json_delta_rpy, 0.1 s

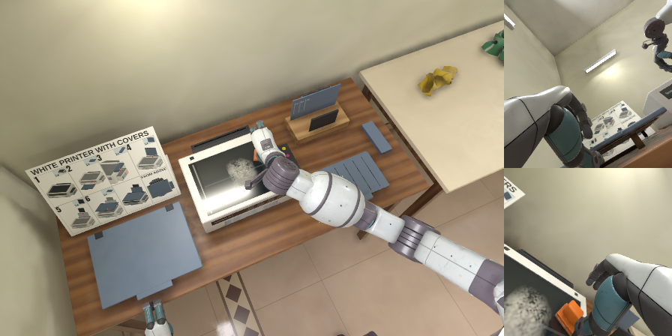R 793 -5 203, 38 -20 -90, 91 -12 41, 73, tips 21 11 153, 29 105 154, 6 105 154. L 507 518 73, 96 -5 -27, -27 1 -96, 16, tips 21 -9 153, 29 -44 130, 7 -47 128. Base. Camera 241 284 1251, 42 -19 -89, -44 -90 -1

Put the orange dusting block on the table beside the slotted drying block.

{"right": {"position": {"x": 0.3, "y": -0.4, "z": -1.1}, "rotation": {"roll": 2.8, "pitch": 0.5, "yaw": -1.7}}}
